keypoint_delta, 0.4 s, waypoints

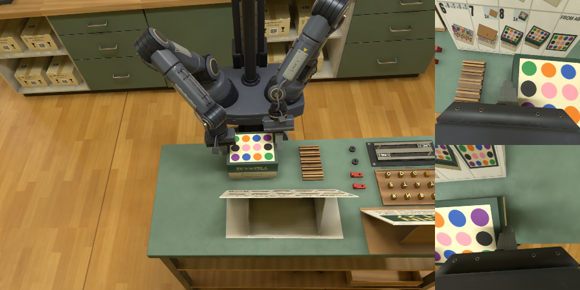R -88 1150 735, 8 100 -1, -100 8 0, 0. L 124 1135 734, 2 87 -50, -100 3 1, 0. Base. Camera 1255, -8 83 55, 99 10 0

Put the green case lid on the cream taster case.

R497494500504499501495500501 L507493500497501501497501501 B500500500
